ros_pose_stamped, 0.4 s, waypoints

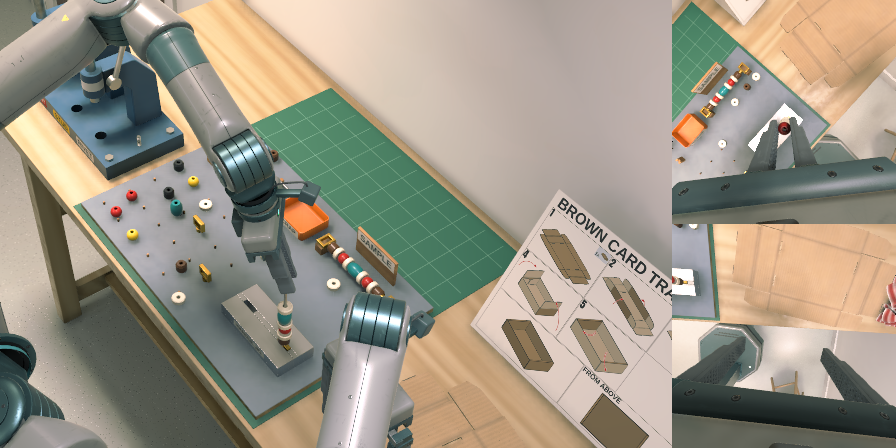R 463 -440 272, 0 0 -100, 0 -100 0, 128. L 552 -110 215, 21 -15 -97, -58 -81 0, 20. Base. Camera -8 -986 1480, 40 54 -74, 84 -54 5
right_pose: {position: {x: 0.4633, y: -0.4400, z: 0.2722}, orientation: {x: -1.000, y: 0.000, z: 0.001, w: 0.000}}
right_gripper: {position: 0.1280}
left_pose: {position: {x: 0.5523, y: -0.1099, z: 0.2154}, orientation: {x: 0.944, y: -0.301, z: 0.124, w: 0.040}}
left_gripper: {position: 0.0198}
base: {forward: 0.0000, left: 0.0000, turn_left: 0.000}

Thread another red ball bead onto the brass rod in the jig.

right_pose: {position: {x: 0.4635, y: -0.4394, z: 0.2720}, orientation: {x: -1.000, y: 0.000, z: 0.001, w: 0.000}}
left_pose: {position: {x: 0.5523, y: -0.1099, z: 0.2094}, orientation: {x: 0.945, y: -0.302, z: 0.122, w: 0.036}}
left_gripper: {position: 0.0005}
base: {forward: 0.0008, left: -0.0002, turn_left: 0.000}
